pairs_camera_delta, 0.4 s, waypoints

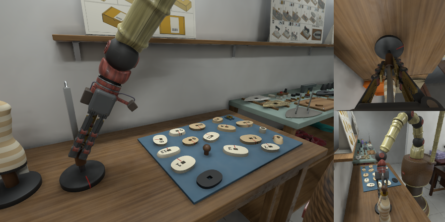R -238 102 475, -45 88 14, 36 33 -88, 25. Camera 355, 1 -94 -34

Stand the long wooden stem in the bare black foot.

position x=+0 y=+21 z=+8 rotation rx=+0.3 ry=+0.2 rz=+0.0 grip=+15
